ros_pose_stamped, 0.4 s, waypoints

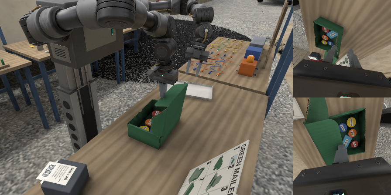R 489 -34 1037, 0 2 -100, -100 -1 0, 0. L 541 197 1060, 0 -43 -91, 98 17 -8, 40. Base. Camera 784 -698 1483, -41 73 -54, 86 50 2
right_pose: {position: {x: 0.4891, y: -0.0344, z: 1.0370}, orientation: {x: -0.711, y: 0.703, z: 0.006, w: 0.007}}
right_gripper: {position: 0.0000}
left_pose: {position: {x: 0.5412, y: 0.1970, z: 1.0603}, orientation: {x: 0.624, y: 0.751, z: -0.167, w: 0.140}}
left_gripper: {position: 0.0402}
base: {forward: 0.0000, left: 0.0000, turn_left: 0.000}

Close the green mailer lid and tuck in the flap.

right_pose: {position: {x: 0.4981, y: -0.0526, z: 1.0686}, orientation: {x: -0.711, y: 0.702, z: 0.035, w: 0.034}}
right_gripper: {position: 0.0003}
left_pose: {position: {x: 0.5420, y: 0.1972, z: 1.0596}, orientation: {x: 0.623, y: 0.751, z: -0.168, w: 0.139}}
